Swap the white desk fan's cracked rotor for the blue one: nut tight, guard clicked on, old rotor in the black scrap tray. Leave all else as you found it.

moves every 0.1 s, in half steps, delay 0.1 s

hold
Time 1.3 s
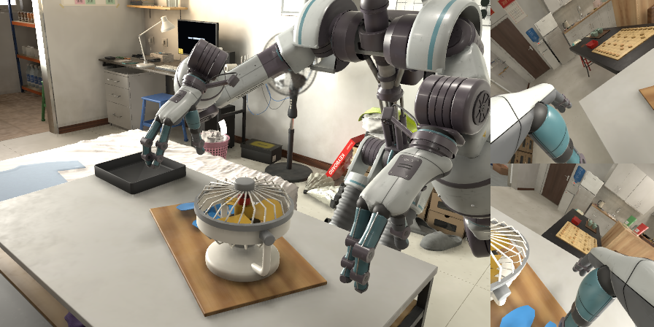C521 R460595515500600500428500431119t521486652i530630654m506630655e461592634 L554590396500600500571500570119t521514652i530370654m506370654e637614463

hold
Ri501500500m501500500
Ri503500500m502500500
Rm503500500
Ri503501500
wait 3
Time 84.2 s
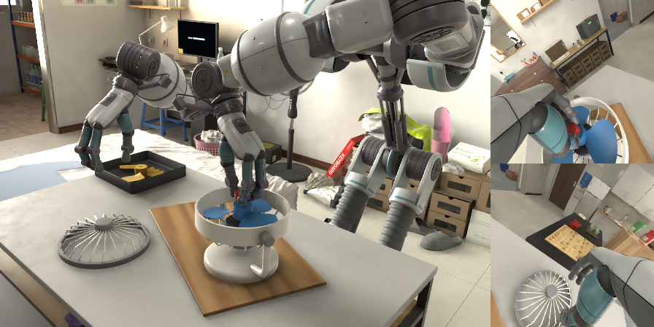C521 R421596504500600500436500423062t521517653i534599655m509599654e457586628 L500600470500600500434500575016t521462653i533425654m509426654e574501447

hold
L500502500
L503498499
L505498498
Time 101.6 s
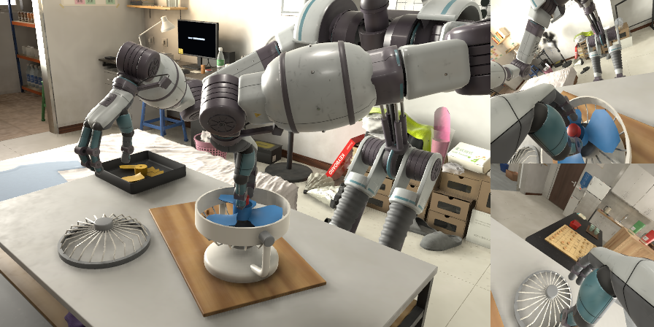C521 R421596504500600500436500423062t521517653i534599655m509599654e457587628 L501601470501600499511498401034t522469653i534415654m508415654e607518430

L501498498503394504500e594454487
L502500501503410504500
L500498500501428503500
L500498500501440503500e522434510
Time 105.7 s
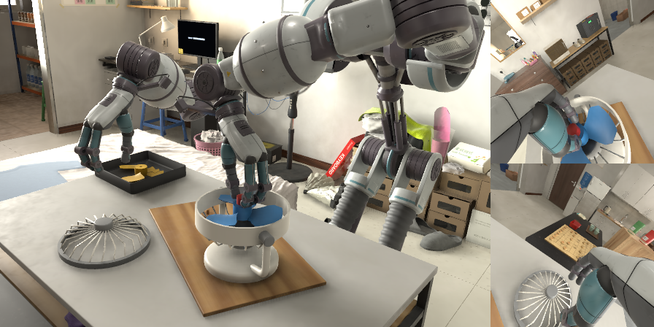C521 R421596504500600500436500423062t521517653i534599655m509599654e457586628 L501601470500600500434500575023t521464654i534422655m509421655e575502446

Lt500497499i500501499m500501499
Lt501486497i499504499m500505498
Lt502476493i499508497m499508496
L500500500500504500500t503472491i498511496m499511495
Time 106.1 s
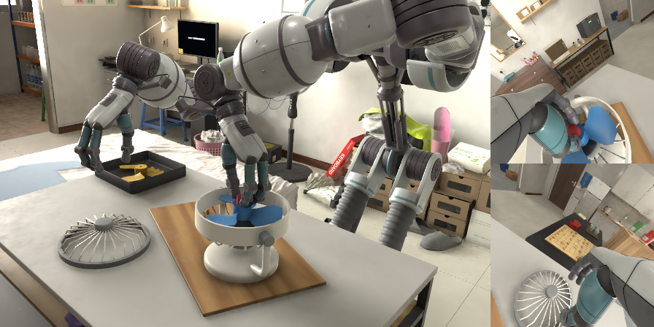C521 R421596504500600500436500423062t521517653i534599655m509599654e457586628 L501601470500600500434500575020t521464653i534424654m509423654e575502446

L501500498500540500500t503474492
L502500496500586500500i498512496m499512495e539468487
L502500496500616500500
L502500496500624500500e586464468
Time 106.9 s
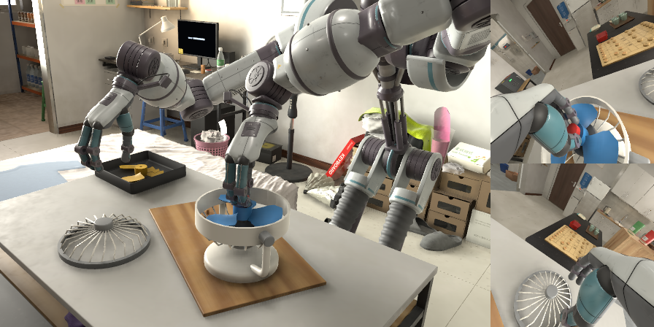C521 R421596504500600500436500423062t521517653i534599655m509599654e457586628 L501601470501600500551499586017t523463653i534425654m508425654e603493437

L500502496503612504500t500474491m500509496e603496479
L500502496503596504500
L499504497504586502500e546476500
L497502496502570501500
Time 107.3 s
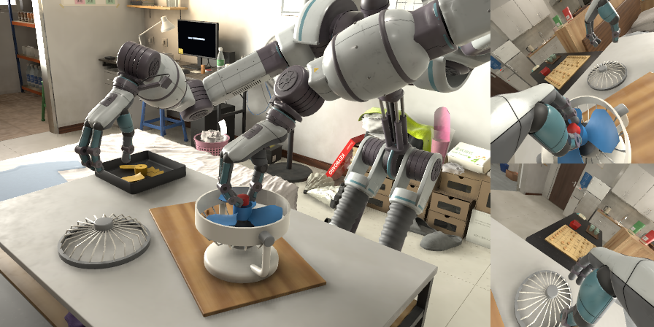C521 R421596504500600500436500423062t521517653i534599655m509599654e457586628 L501601470501600499596500529017t523462653i534424654m508425654e618490434

L497502496502550501500
L497502496502534501500
L499502497503530499500e476454523
L499502497501530498500
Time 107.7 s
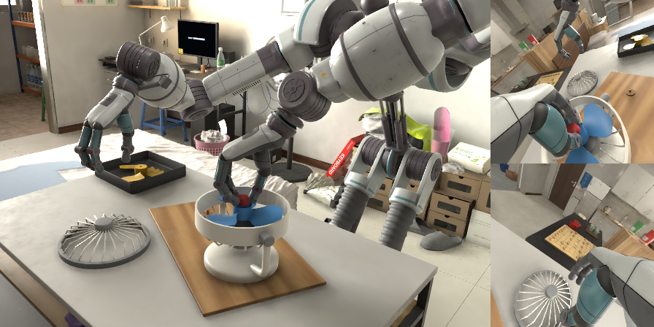C521 R421596504500600500436500423062t521517653i534599655m509599654e457586628 L501601470500600500600500495017t523462653i534424654m508425654e616482437

L497502496500530500500t499476492m500510496e482478513
L496502498500530500500e510530485
L496502498502530501500
L496502498502536501500e544612453
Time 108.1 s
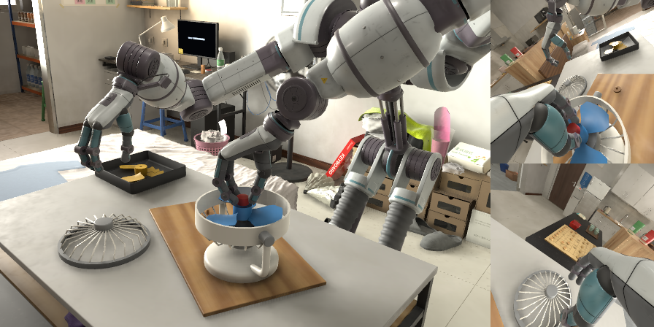C521 R421596504500600500436500423062t521517653i534599655m509599654e457587628 L501601470500600499596499474017t523462653i534424654m508425654e617485436

L496502498503544499500
L496502498503550499500
L496502500502552501500
L496502500502552501500e491572488
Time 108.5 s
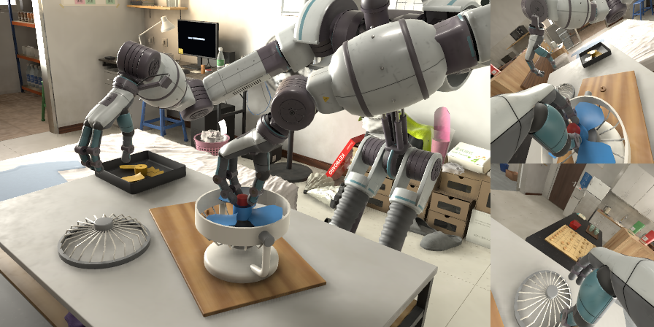C521 R421596504500600500436500423062t521517653i534599655m509599654e457586628 L501601470500600499584499445017t523462653i534424654m508425654e622506429

L496502500503564499500t498475491
L497502501501580498500e445560500
L497502501501594498500
L496502503501608498500e402538517
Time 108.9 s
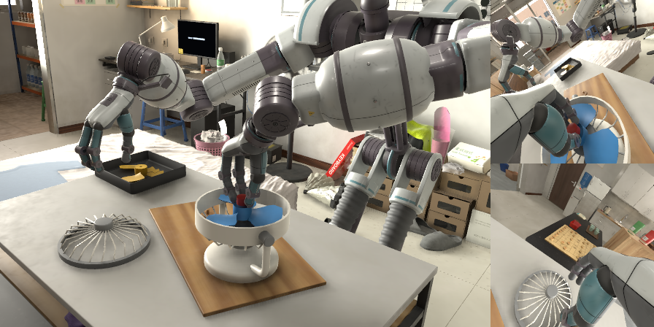C521 R421596504500600500436500423062t521517653i534599655m509599654e456587628 L502601470500600499556499417017t522462653i534424654m508424654e618516429

L496502503501620498500e383528527
L495500504501626498500e375512536
L495500504499626497500e377506542
L497500505499626497500e383484547
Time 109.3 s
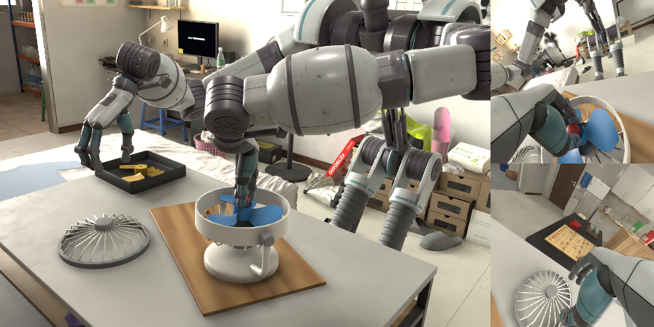C521 R421596504500600500436500423062t521517653i534599655m509599654e457586628 L501601470499600500479500402017t521461653i534424654m508424654e598522433

L498500504499628497500e396476548
L498500504497628496500e416472545
L500500504497616496500
L500498504497572496500e465482522
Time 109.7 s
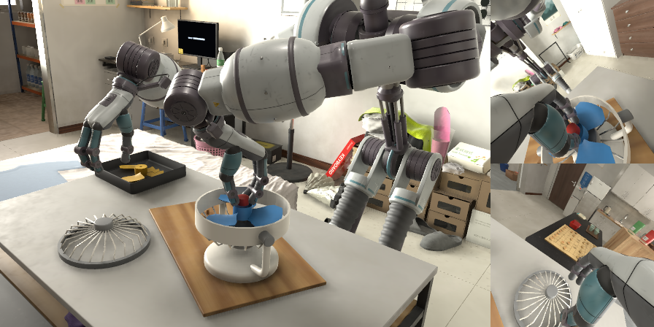C521 R421596504500600500436500423062t521517653i534599655m509599654e457586628 L501601470499600501407499464017t521461653i534424654m508424654e576518443

L501500503498528499500
hold
hold
L501498503t500483495i498508498m500508497
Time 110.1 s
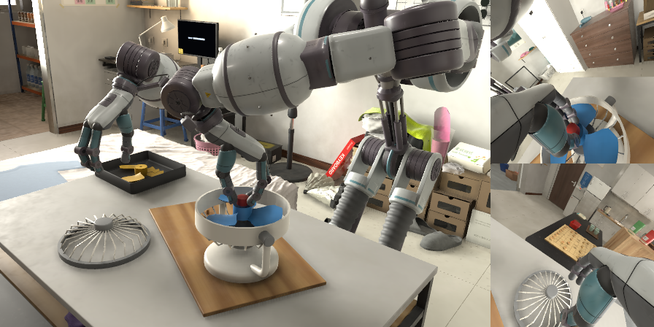C521 R421596504500600500436500423062t521517653i534599655m509599654e457586628 L501601470499600500401500485017t521461653i534424654m508424654e574516444

L501496503t500495499i499502499m500502499
Lt500501500i500499500m500499500
L501496503
Lm500499500
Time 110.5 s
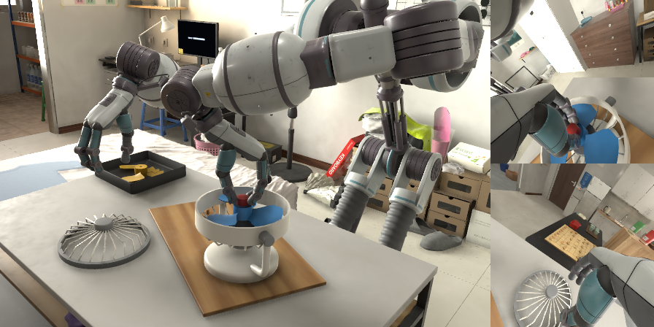C521 R421596504500600500436500423062t521517653i534599655m509599654e457586628 L501601470500600500401500485021t521464653i534422654m508422655e575516444

L501498503500492500500t499500500i500499500
L500498500500454500500t499502500i500497500m500497500
L500500500500412500500t500506500i500493500m500493500e534514480
L501502498500388500500i499493500m500494500
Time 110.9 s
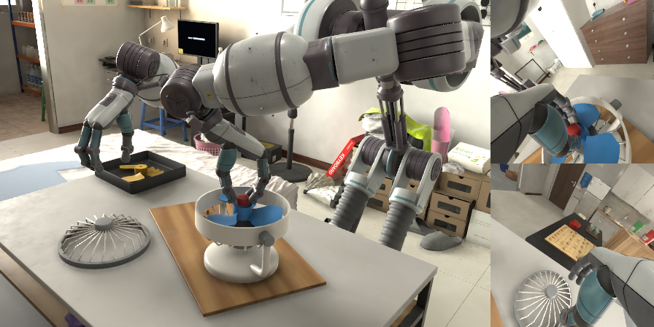C521 R421596504500600500436500423062t521517653i534599655m509599654e457586628 L501601470500600499410499457027t521466653i534419654m509419655e577518442

L501500498502382501500t501503500i499496500e573512463
L503502499502380501500e589512458
L501498498502380501500e603500458
L501498498504380502500e615494461
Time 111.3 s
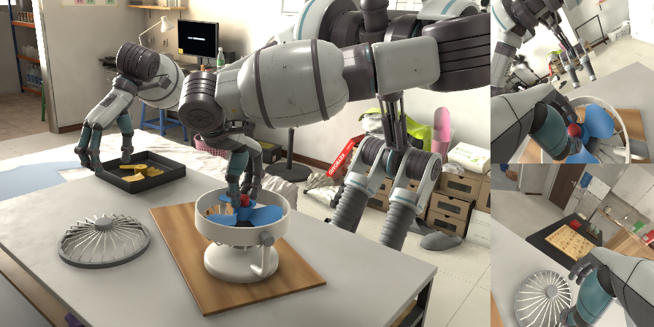C521 R421596504500600500436500423062t521517653i534599655m509599654e457587628 L501601470501600498471499404034t521469653i534415655m509415655e593519434

L501498498503382504500
L501500498503384504500e617476473
L500502500501390503500
L500498500501404503500e579444493
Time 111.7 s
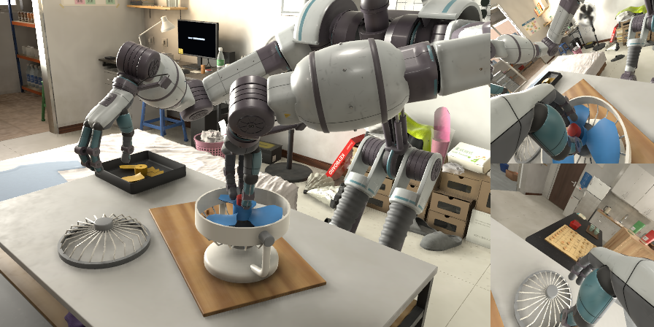C521 R421596504500600500436500423062t521517653i534599655m509599654e457586628 L501601470501600499541499409034t521469653i533415655m509415655e610516430

L502500501502420505500
Re498498499 L500498500500430504500e534426509
L502502501501440503500e508414518
L500500500499454502500
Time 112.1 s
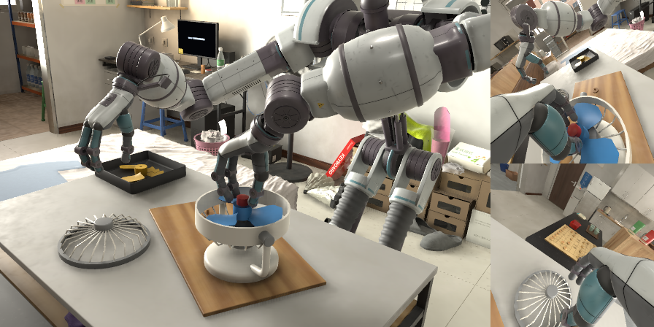C521 R421596504500600500436500423062t521517653i534599655m509599654e457586628 L501601470501600500583499444034t521469653i533415655m509415655e621504430

L501500498499468502500
L501498498499474502500
L503502499500476500500
L500500500500476500500
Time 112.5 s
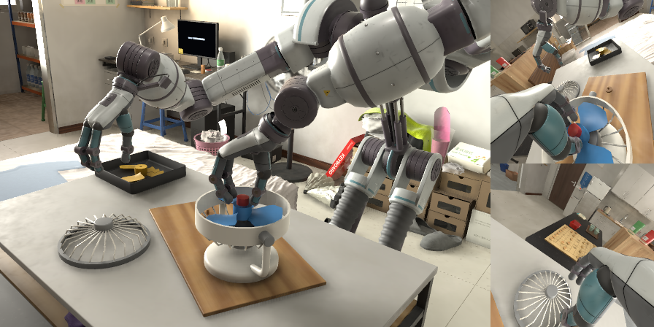C521 R421596504500600500436500423062t521517653i534599655m509599654e456586628 L501601470500600500594500467034t521469653i533415655m509415655e617486436

L500500500498478499500
L500498500498478499500e454422546
L502500501498476499500e477456526
L502500501500476500500
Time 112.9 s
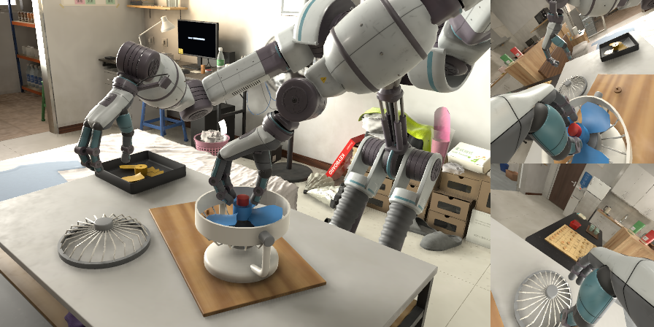C521 R421596504500600500436500423062t521517653i534599655m509599654e456586628 L501600470500600500598500483034t521469653i533415655m509415655e610472443

L502504501500468500500e535556465
L500502500500452500500e558610440
L499500497499436502500e553632440
L500498496499428502500e527606460
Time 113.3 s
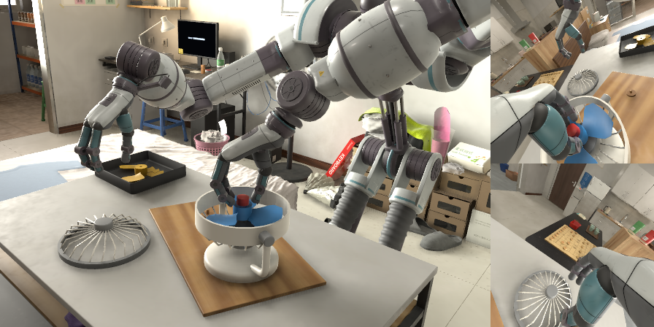C521 R421596504500600500436500423062t521517653i534599655m509599654e456586628 L501601470501600500600499508034t521469653i533415655m509415655e616483437

L498496499499418502500
L496498503497408501500e445528500
L498500504497398501500
L499502502498390499500e391504524
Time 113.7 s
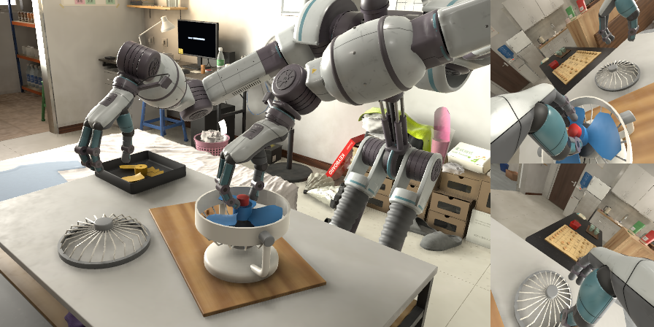C521 R421596504500600500436500423062t521517653i534599655m509599654e456586628 L501600470499600501572500570034t521469653i533415655m509415655e611499433

L502504501498384499500
L499502502497382496500e376512539
L502502505497410496500
L500500504497454496500
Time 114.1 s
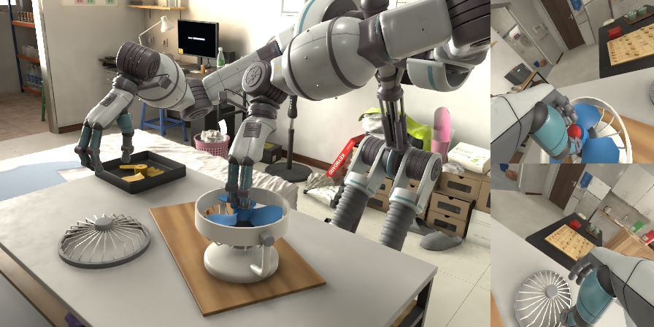C521 R421596504500600500436500423062t521517653i534599655m509599654e457586628 L501601470499600501505499600034t521469653i533415655m509415655e590502439

hold
hold
hold
hold
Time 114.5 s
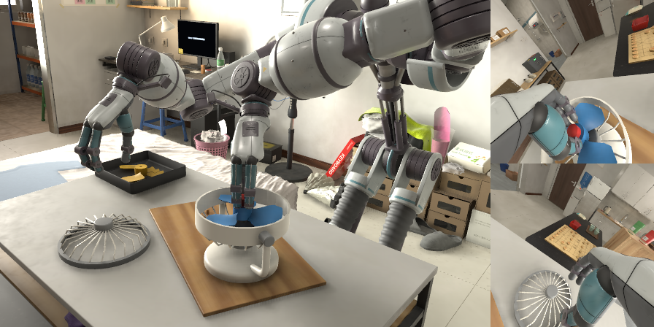C521 R421596504500600500436500423062t521517653i534599655m509599654e457586628 L502601470500600500499500600034t521469653i533415655m509415655e588502439

hold
hold
hold
Lt500499500m501501500
